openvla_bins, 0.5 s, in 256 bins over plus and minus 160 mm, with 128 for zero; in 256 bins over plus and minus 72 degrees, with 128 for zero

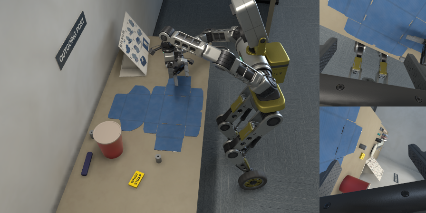R 131 -161 1931, 9 91 -41, 47 -40 -79, 110. L 51 -196 1645, 8 67 73, -8 -73 68, 110. Base. Camera 1501, -8 -67 -73

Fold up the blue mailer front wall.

134 183 135 166 84 115 255 128 128 128 128 128 128 255 128 128 128
